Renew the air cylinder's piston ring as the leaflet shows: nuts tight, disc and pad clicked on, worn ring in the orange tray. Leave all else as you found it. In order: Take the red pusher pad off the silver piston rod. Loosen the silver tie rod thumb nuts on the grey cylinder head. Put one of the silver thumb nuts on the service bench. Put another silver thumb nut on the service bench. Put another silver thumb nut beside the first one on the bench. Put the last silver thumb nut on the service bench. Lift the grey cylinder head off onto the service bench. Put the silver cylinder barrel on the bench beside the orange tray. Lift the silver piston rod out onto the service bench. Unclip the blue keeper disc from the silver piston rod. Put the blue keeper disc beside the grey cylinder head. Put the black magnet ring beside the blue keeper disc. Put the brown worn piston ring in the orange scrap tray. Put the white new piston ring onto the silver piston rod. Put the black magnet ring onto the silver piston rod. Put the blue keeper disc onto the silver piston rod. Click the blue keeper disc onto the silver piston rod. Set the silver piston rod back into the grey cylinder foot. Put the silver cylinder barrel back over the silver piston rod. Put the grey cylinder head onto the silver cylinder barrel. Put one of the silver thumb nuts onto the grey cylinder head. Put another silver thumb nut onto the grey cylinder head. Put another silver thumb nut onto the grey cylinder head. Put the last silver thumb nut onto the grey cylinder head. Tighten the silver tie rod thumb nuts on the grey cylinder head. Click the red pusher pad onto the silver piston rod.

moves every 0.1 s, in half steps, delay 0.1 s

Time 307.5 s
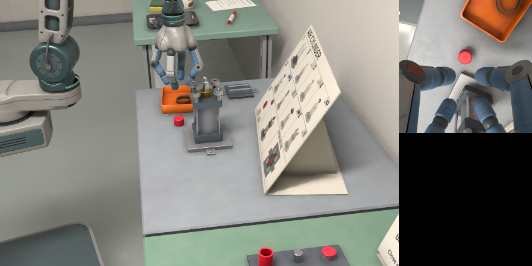C531 R477659587500600500598500479040t500470658i530500657m500530657r470500657e407574591

R495598504502506499500
R498580501502504499500
R499556498500504500500
R500528500
hold
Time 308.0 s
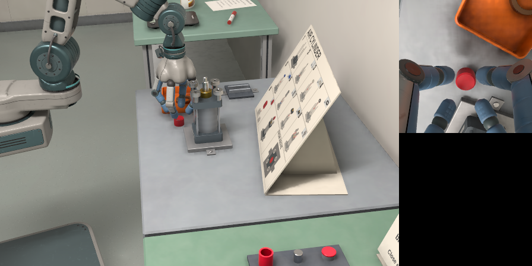C531 R476679588499600500597501474043t500469658i531500657m500531657r469500657e415576592

hold
hold
hold
R500510500
R501522497
R501526497
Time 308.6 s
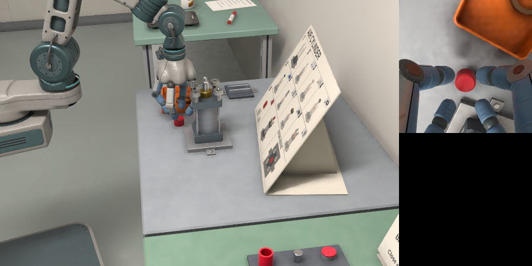C531 R476680588500600500597500474043t500469658i531500657m500531657r469500657e415576592

R502524499t500501500i499500500m500499500r501500500
R500520500t500505498i493500498m500493498r507500498
R500516500t500505500i495500500m500495500r505500500
R500510500t500505499i496500499m500496499r504500499
Rt500512496i483500493m500483493r517500493
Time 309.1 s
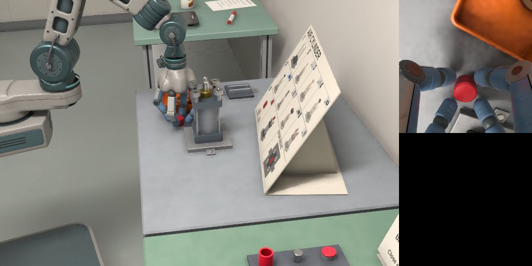C531 R476686588499600500597501474036t500472657i527500657m500527657r473500657e419577591

Rt500503501i497500501m500497501r503500501
Rt500502502i499500502m500502502r498500502
Rt500508496i487500494m500487494r513500494
Rt500521487i468500479m500468479r532500479
Rt500522485i466500476m500465476r535500477
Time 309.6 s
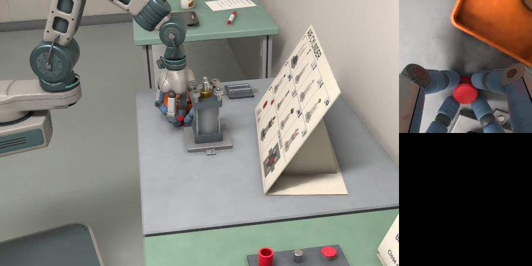C531 R476687588500600500597500474027t500477657i523500657m500523657r477500657e419577591

R500488500t500518490i472500482m500471482r528500483
R500464500500498500500t500518490i470500480m500470481r530500481
R500434500499496498500t500519489i469500479m500469480r531500480
R500408500500494500500t500520489i468500478m500468479r532500479
R500394500500492500500t500523486i464500473m500464474r536500475
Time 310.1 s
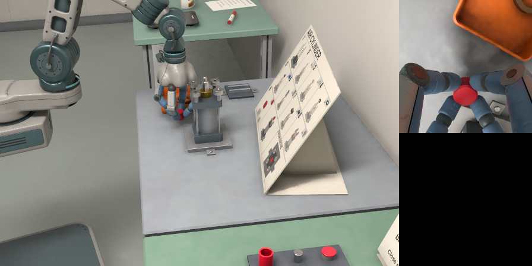C531 R476680588500600500597500475023t500479655i521500655m500521655r479500655e415576592

R501390497501490502500t500526484i460500469m500460470r540500471
R507392492501490502500t500527483i459500467m500459468r541500469
R515394481501490502500
R532406465500488500500
R548424448500488500500
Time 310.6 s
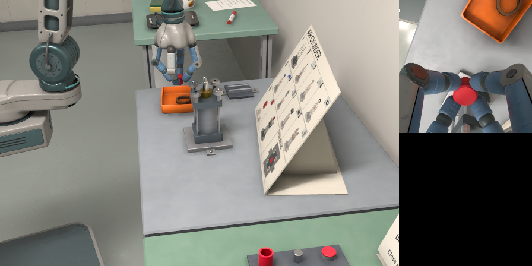C531 R478651586501600500599500483022t500479655i520500655m500521655r479500655e406573591

R562446435499490503500
R569464427499490503500
R563482432500492500500
R547496446500494500500
R528502466500496500500
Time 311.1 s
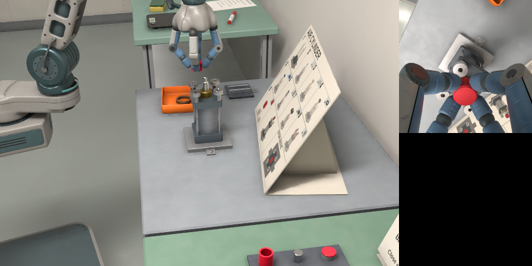C531 R492637570500600500600500493022t500479655i520500655m500521655r479500655e421578582

R514502487
hold
R500500500499500498500
hold
Ri459500466m500459469
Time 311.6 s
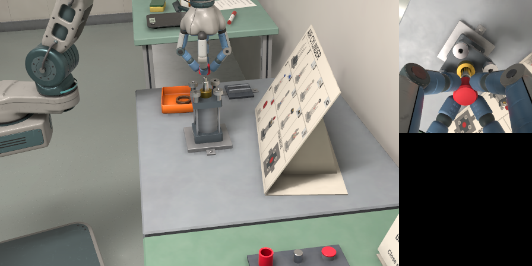C531 R496638566500600500600500495022t500479655i520500655m500521655r479500655e426581580

R500502500
R500508500
R500512500
R500516500
R500518500
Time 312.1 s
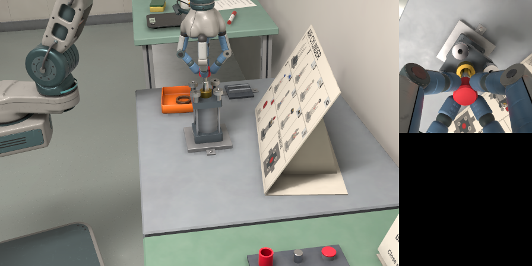C531 R496640566500600500600500495022t500479655i520500655m500521655r479500655e426581580

R500518500
R500518500
R498518501
R500518500
R500518500
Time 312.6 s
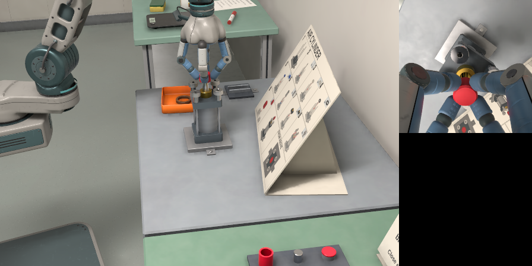C531 R496643566501600500600499495022t500480655i520500655m500521655r479500655e425580580

hold
Ri460500469m500459468r541500468
hold
hold
R500508500
R500504500t500521488i468500478m500467478r533500478
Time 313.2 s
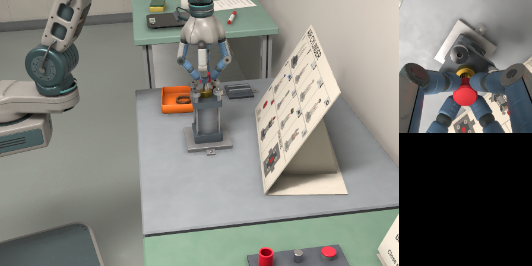C531 R496643566501600500600499495022t500480655i520500655m500521655r479500655e425580580

R500502500t500507496i488500494m500488494r512500494
Rt500499500i501500500m500501500r499500500
Rt500497500i503500500m500503500r497500500
Rt500496500i504500500m500504500r496500500
hold
hold
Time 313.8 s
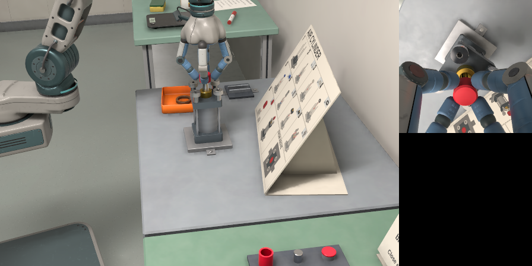C531 R496644566500600500600500495029t500476655i524500655m500524656r476500655e425580580

Rt500497501i504500501m500503501r497500501
R500496500t500495501i506500501m500505501r495500501
R500480500t500495502i506500502m500506502r495500502
R497460499t500494501i507500501m500507501r493500501
R491440500t500495501i505500501r495500501
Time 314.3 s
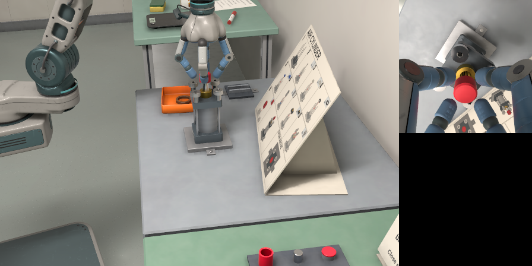C531 R496641566500600500600500495041t500470656i530500657m500530657r470500657e425581580

R480430501t500493501i506500501m500507501r493500501
R453444500m500505500r495500500
R427464500t500494500i506500500m500506500r493500500
R409478500t500496500i505500500
R404486500t500495500i506500500m500505500r495500500
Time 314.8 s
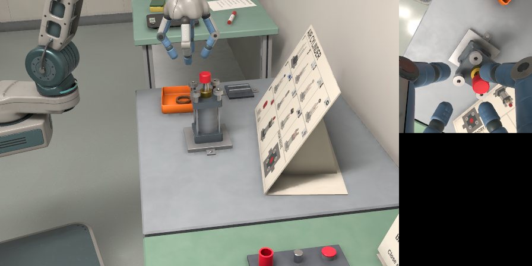C531 R484627566501600500600499495058t500461657i538500658m500538657r461500657e417577581

R407490501m500504500r496500500
R414490502t500496500i504500500m500504500r496500500
R431492500i503500500m500503500
R452494501
R476498501
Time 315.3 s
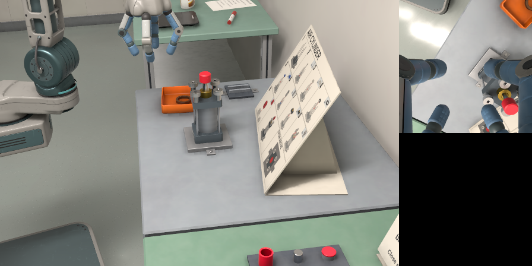C531 R463625566501600500600499495069t500456657i544500658m500544657r456500657e395572585

hold
hold
hold
hold
hold
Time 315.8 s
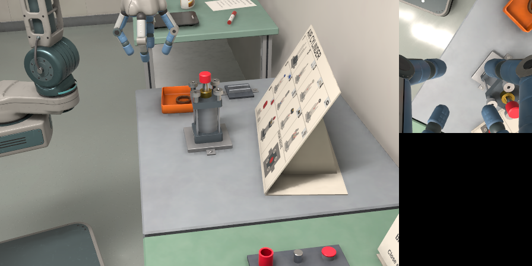C531 R461625566500600500600500495070t500455657i544500658m500544657r455500657e392572585

hold
hold
hold
hold
hold
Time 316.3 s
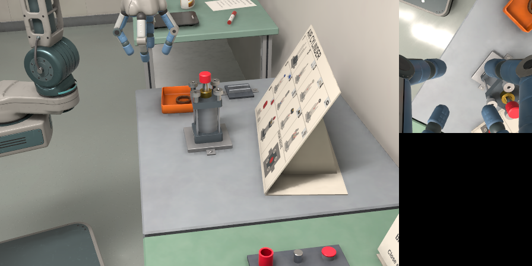C531 R461625566500600500600500495070t500455657i544500658m500544657r455500657e392572585

done
